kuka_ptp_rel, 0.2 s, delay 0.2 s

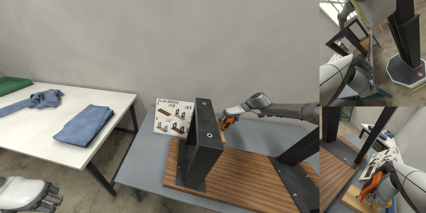R joints 73 70 -116 53 -9 63 66, 646 -491 869, 1 0 -100, 27 96 0, 36, tips 14 24 134, 25 75 135, 6 76 135, -12 71 131. L joints -29 57 33 132 -75 95 114, 228 361 950, 0 0 -100, -6 100 0, 22, tips 15 -32 134, 26 -70 135, 7 -69 135, -11 -44 71. Torso joints 709. Base. Head -2 37. Camera 141 -4 1421, 79 -3 -61, -4 -100 0

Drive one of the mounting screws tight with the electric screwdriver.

R: PTP_REL {A1 1.42, A2 0.87, A3 0.03, A4 0.56, A5 -0.94, A6 0.78, A7 1.16}
R: GRIP(20.9)
L: PTP_REL {A1 0.32, A2 -0.12, A3 0.15, A4 0.06, A5 0.08, A6 0.36, A7 0.31}
L: GRIP(22.1)
SET_torso({t1 -1.2})
